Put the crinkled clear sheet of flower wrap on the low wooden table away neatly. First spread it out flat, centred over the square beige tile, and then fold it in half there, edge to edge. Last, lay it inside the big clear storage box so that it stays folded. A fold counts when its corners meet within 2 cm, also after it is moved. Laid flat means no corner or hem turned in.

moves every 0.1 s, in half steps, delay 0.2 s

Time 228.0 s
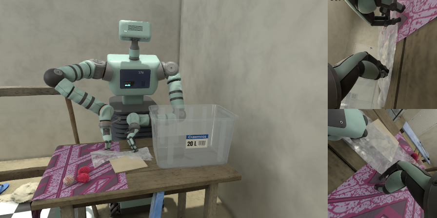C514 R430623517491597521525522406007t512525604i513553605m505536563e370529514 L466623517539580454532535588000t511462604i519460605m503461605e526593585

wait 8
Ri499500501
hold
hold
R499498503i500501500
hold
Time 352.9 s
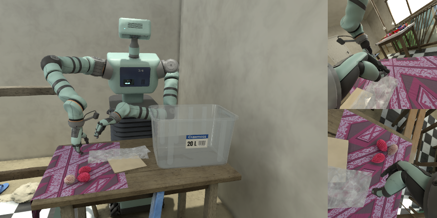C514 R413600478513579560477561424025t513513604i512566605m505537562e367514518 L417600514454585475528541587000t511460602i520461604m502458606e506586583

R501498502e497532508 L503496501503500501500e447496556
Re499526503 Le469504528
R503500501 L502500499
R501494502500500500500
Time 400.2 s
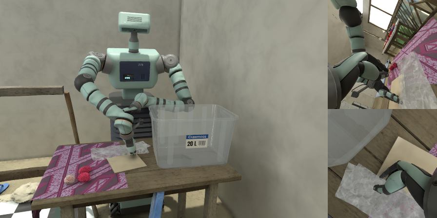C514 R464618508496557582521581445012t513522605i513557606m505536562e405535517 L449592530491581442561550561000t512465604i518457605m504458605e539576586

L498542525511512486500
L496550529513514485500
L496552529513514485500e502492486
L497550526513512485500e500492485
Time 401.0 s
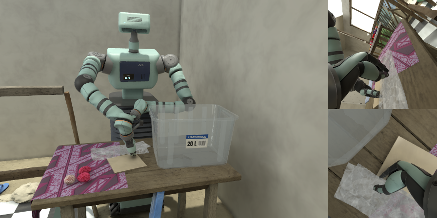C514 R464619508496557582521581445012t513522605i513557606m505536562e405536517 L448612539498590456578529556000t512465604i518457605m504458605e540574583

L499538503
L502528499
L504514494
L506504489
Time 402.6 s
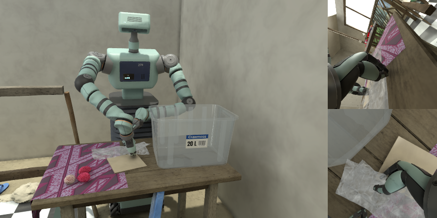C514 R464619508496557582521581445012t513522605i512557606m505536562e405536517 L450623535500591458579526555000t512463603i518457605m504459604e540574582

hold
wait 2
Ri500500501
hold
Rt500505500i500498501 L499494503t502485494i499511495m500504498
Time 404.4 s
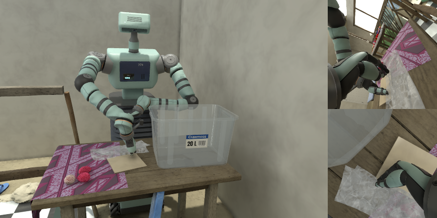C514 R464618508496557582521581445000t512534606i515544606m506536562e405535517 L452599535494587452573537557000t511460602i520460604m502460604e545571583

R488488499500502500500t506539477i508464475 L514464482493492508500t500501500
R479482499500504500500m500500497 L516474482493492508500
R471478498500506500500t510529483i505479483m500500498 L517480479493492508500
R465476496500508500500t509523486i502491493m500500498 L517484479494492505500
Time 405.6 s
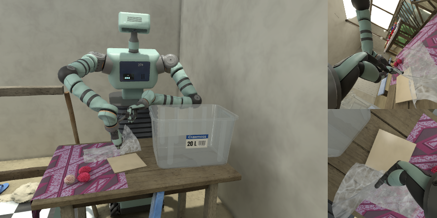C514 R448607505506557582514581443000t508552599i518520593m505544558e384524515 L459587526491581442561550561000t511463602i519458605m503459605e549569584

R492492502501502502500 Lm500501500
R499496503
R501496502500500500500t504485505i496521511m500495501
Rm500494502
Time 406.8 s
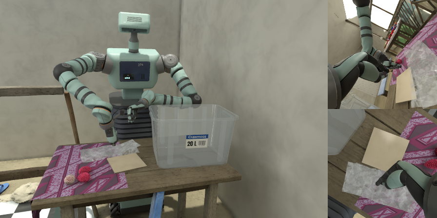C514 R444605505508556582513581443000t507545600i516531601m505538559e382523515 L459587526491581442561550561000t511463602i519458605m503459605e549569584

Ri499520503m500500502
Ri499510501
Rt501497500 Li499501499
Rt501500500i498502500
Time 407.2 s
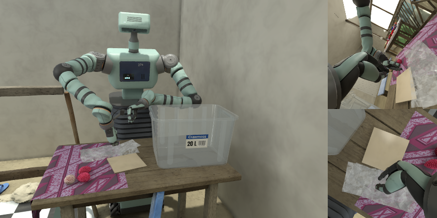C514 R444605505508556582513581443009t511524604i515555605m505537562e382523515 L459587526491581442561550561000t511463602i519458605m503459605e549569584

R505498502500496500500t501503500i499500500
R511502499500492500500t502507499i500495499m500500499
R520504495500488500500t501500500i499498500m500499500
R530506493500484500500t501502500i499498500
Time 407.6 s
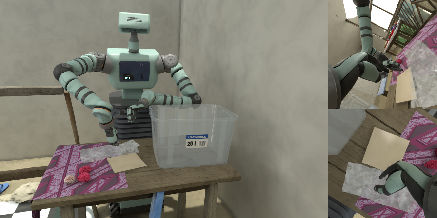C514 R445605505506556582514581444010t511524604i514557605m505537562e383524515 L459587526491581442561550561000t511463602i519458605m503459605e549569584

R534510493498482501500t501497501i499502501m500500501
R533514495498480501500i499500500
R530516499499482498500t500498500
R525518502499486498500
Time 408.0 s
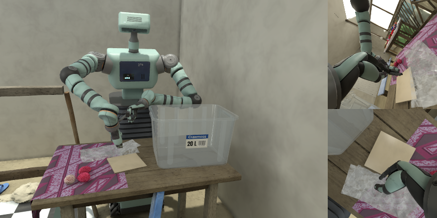C514 R451608503495556583521581446008t513525604i513555606m505536562e394528514 L459587526491581442561550561000t511463602i519458605m503459605e549569584

R521520503498490501500
R518522505498490501500t500499500i500501500
R514524507500492500500
R511522508500494500500
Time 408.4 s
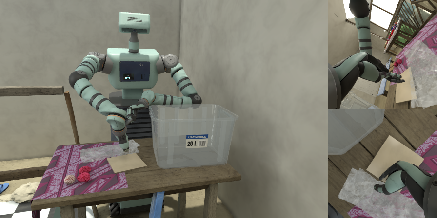C514 R456612503487556582527581448009t513524604i513555605m505537563e402534516 L459587526491581442561550561000t511463602i519458605m503459605e549570584

R504518514e518510505
R497512517497498499500
R493506519
R491504518
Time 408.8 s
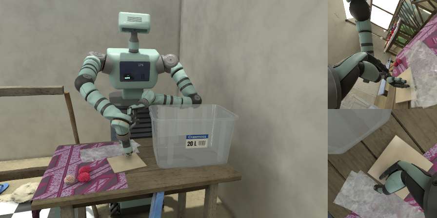C514 R458618505484556581529581449010t513523604i513556605m505537563e404536517 L459587526491581442561550561000t511463602i519458605m503459605e549569584

R489502518
R489498518t500501500i500499500
R491498518
R490498516
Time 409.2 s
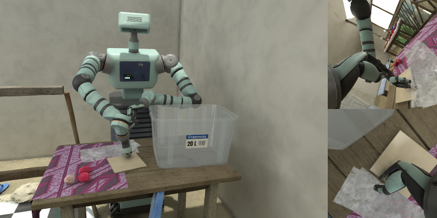C514 R456619508484557581529581449010t513523604i513556605m505537563e401535516 L459587526491581442561550561000t511463602i519458605m503459605e549569584

R490498516 Li500501500
R492496515
R494496511
hold
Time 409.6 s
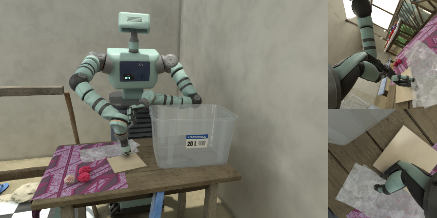C514 R454619511484557581529581449009t513524604i513555605m505537563e398535516 L459587526491581442561550561000t511463602i519458605m503459605e549569584

hold
hold
hold
L494502505502502499500i499502499
L488508512505506496500
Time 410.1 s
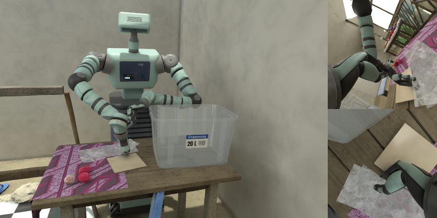C514 R454619512484557581529581449009t513524604i513555605m505537563e397534516 L459587526491581442561550561000t511463602i519458605m503459605e549569584

L479518521508514494500e497488479
L467528529512520492500i500502500e494484472
L460538532515524489500
L457546536517528485500
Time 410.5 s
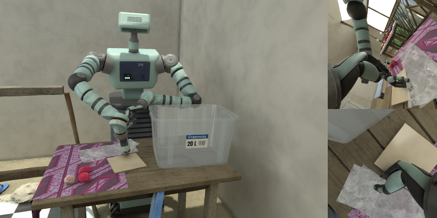C514 R454619512484557581529581449009t513524604i513555605m505537563e397534516 L454592530489585448569544558000t511463602i519458605m503459605e548568581

L455550536517530483500
L456550534515530484500
L463548529514528487500
L470542525511522490500e475480465
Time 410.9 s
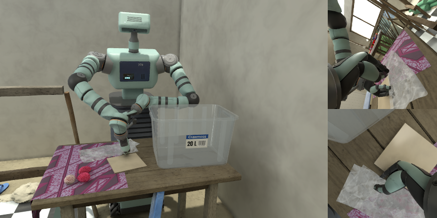C514 R454619512484557581529581449009t513524604i513555605m505537563e397534516 L445603538490591461584529545000t511463602i519458605m503459605e542565574

L476534520507516492500e479486474
L483530515506512495500
L488528512505506497500
L491528509502504499500
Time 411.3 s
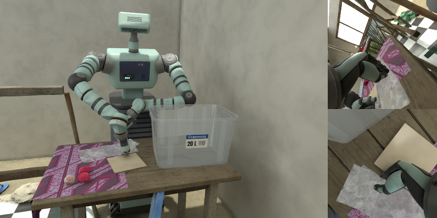C514 R454619512484557581529581449009t513524604i513555605m505537563e397534516 L439612542491594468591521535000t511463602i519458605m503459605e537563569

L493530508
L494532507
L496526506
L498520505
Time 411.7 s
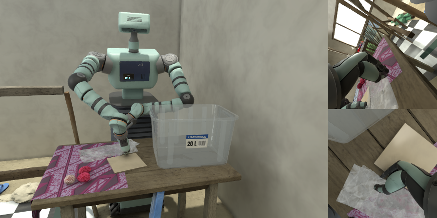C514 R454619512484557581529581449009t513524604i513555605m505537563e397534516 L438620544491595469592520534000t511463602i519458605m503459605e535567571

L500510500
L504500494
R500498504 L507498492
R497498508 L507498492
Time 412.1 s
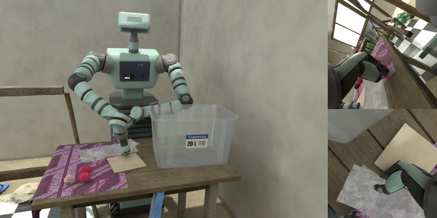C514 R454619512484557581529581449009t513524604i513555605m505537563e397534516 L438623543491595469592520534000t511463602i519458605m503459605e534568572

R495498509 L507496490
R496498506 L506496493t500498500i499503499m501502499
R496498506 L503498496t501493498i499505497m501503498
R497496508 Lt502492498i499506497
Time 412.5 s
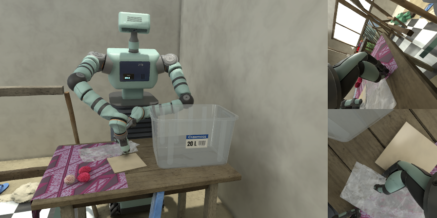C514 R453620513484557581529581449009t513524604i513555605m505537563e397534516 L439623541491595469592520534000t511463602i519458605m503459605e535567571

hold
Li498505498
R499498503
Lt502493498
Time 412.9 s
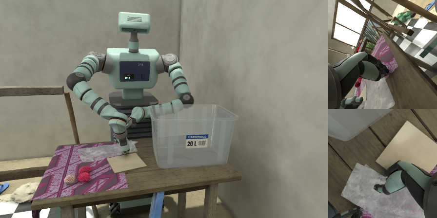C514 R453619514484557581529581449009t513524604i513555605m505537563e396534516 L439623541491595469592520534000t511461603i519459605m503458605e535567571

hold
Li499507497
hold
Ri500499500
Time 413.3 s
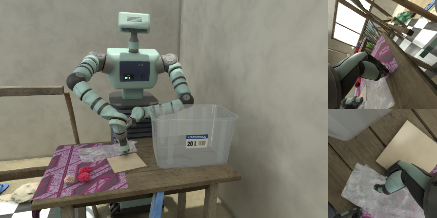C514 R453620514484557581529581449009t513524604i513555605m505537563e396534516 L439623541491595469592520534000t511461603i518458605m503458605e535567571

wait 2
Rt500501500i500497500
Rt500504500i500495500
Ri501494500
Rt500504500i501494500
Rt500504500i501494500
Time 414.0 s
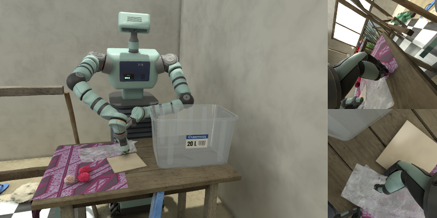C514 R453620514484557581529581449007t513525604i513552606m505537563e396534516 L439623541491595469592520534000t511461603i518458605m503458605e535567571

Rt500504500i501494499
Rt500504500i501494499
Rt500504500i501494499
Rt499505500i500495499
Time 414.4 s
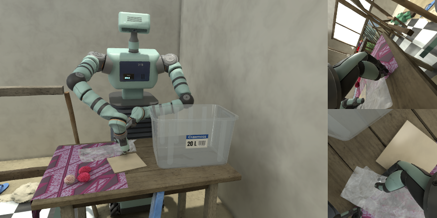C514 R453620514484557581529581449000t513530604i514545606m505537563e396534516 L439623541491595469592520534000t511461603i518458605m503458605e535567571

Rt499506500i500494499
Rt500507499
Rt500507499i500498499
Rt501507497i501494498m500500499
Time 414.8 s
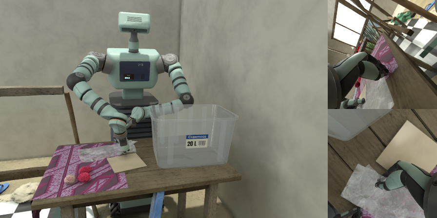C514 R453620514484557581529581449000t512532606i514544606m505537563e396534516 L439623541491595469592520534000t511460603i518458605m503458605e535567571

Rt502511496i502489496m500500497
Rt502513495i503486495
Rm500500497
Ri501487495m500500497
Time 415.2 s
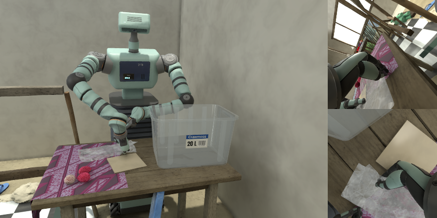C514 R453620514484557581529581449000t512533605i514544606m505537561e396534516 L439623541491595469592520534000t511460603i518458605m503458605e535567571

hold
Rm500500497
hold
Rm500500498
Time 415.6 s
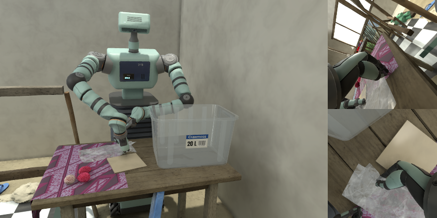C514 R453620514484557581529581449000t512534605i516542605m505537558e396534516 L439623541491595469592520534000t511460603i518458605m503458605e535567571

Rm500500498
Rm500500498 L501496502
R498490501m500500498 L500488504
R496482500m500501498 L500478504
R493478499500502500500 L501462506
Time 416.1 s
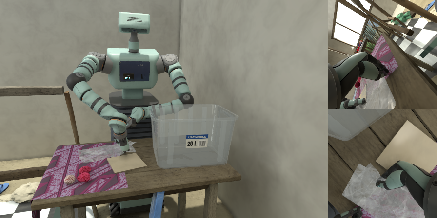C514 R453619514484557581529581449000t512534605i515542605m505537554e396534516 L439622541491595469592520534000t511460603i518458605m503458606e535566571

R493478499 L502446508498498501500e510480484
R492478497500502500500 L511440499497492504500
R492476497500502500500 L522440490494486507500t502496498i499505498m500503498
R491476495501504502500 L534438484489480510500t502501500i500502499m500501499
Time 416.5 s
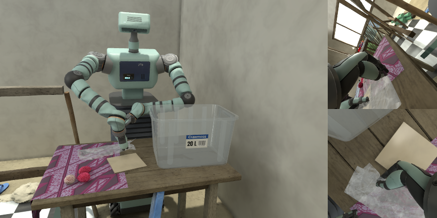C514 R451615514484557581529581449000t512534605i515542605m505538553e393531515 L439614542491594468591521535000t511460603i518458605m503458605e538563569

R489476494501504502500 L541438479488474512500i500501500
R486476493500504500500 L543438473486472513500t501501500
R485476492500504500500 L543440473486472513500e530506530
R486478493500504500500 L541450470486474513500i500502499e523506527
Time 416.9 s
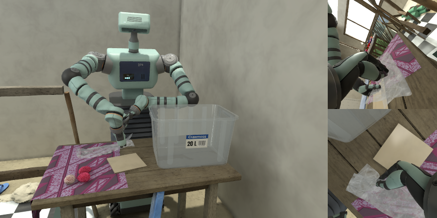C514 R449611512486557581527581448000t512534605i515542605m505538553e389527515 L447600537489591460582531547000t511462603i518456606m503458605e545565575

R486478493500504500500 L537458470484476512500e517510527
R488480493500504500500 L531468472485478511500
R489482494500504500500 L526476475486480509500
R492488497 L518484481489486505500
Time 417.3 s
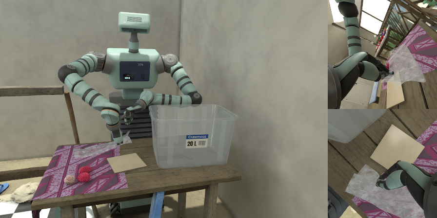C514 R446607510489557582526581447000t512534605i515542605m505538553e386524514 L456590530489585449569544558000t511462603i518457606m503458605e549567581

L510488489493490503500
L505494496
L502496499
Lm500501500
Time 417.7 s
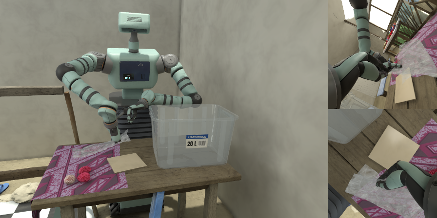C514 R445605509490557582525581447000t512534605i515542605m505538553e385523515 L459587526491581442561550561000t511462603i518457605m503458605e549569584

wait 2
R499496503499502503500 Lt501501500
R499496503496504506500
R501496502493504510500 Li500501500
R501496502492506515500t502513495
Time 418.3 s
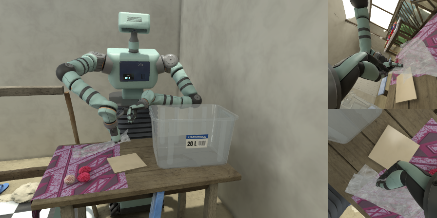C514 R445605509490557582523581446000t512534605i515542605m505538553e385522514 L459587526491581442561550561000t511463603i518457605m503458606e549569584

R502496504491508518500 L498500496m500501499
R502494504491508518500 L496502491
R501496502491508518500 L497504488m500501499
R501496502491506518500 L496506486
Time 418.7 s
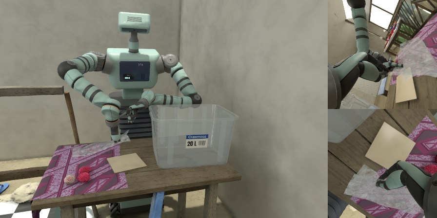C514 R445605509488561579511580440000t512534605i515542605m505538553e389519513 L459587525491581442561550561000t512463603i519457606m503458605e549569583

R502496504491506518500 L496504486
R502496504491508518500 L498504490i500502499
R501496502493506512500 L498502496t500499500m501501500
R499496503495502509500
